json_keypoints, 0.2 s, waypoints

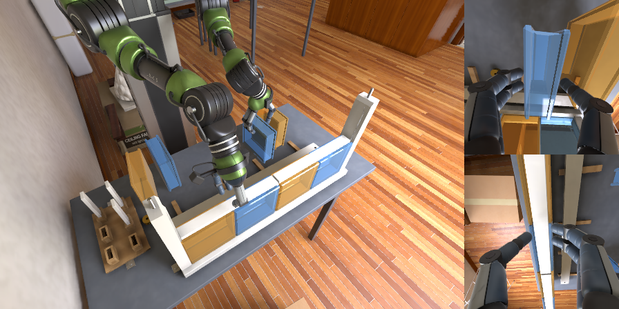R 663 -65 218, 0 -2 -100, -100 0 0, 30, tips 0 -24 145, 12 23 146, -12 23 146. L 421 209 136, 0 2 -100, -2 100 2, 58, tips 0 38 145, 12 -37 146, -12 -36 146. Base. Camera 935 -214 706, -58 34 -74, 53 84 -3
{"right": {"points": [663.7, -63.4, 337.8, 688.2, -65.4, 217.7, 638.3, -65.3, 217.9], "thumb": [0.0, -24.1, 145.1], "index": [11.5, 22.9, 146.3], "middle": [-11.5, 22.9, 146.2]}, "left": {"points": [421.0, 206.2, 255.7, 420.2, 248.0, 136.7, 421.5, 170.2, 134.8], "thumb": [0.0, 38.5, 145.3], "index": [11.5, -36.5, 146.3], "middle": [-11.5, -36.3, 146.3]}, "base": [0.0, 0.0, 0.000]}

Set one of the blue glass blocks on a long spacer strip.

{"right": {"points": [663.7, -63.5, 346.9, 688.0, -65.4, 226.8, 638.0, -65.3, 227.1], "thumb": [0.0, -24.2, 145.0], "index": [11.5, 23.1, 146.2], "middle": [-11.5, 23.0, 146.2]}, "left": {"points": [421.0, 206.0, 254.7, 420.5, 247.8, 135.6, 421.7, 169.8, 133.8], "thumb": [0.0, 38.4, 145.3], "index": [11.5, -36.8, 146.3], "middle": [-11.5, -36.6, 146.3]}}
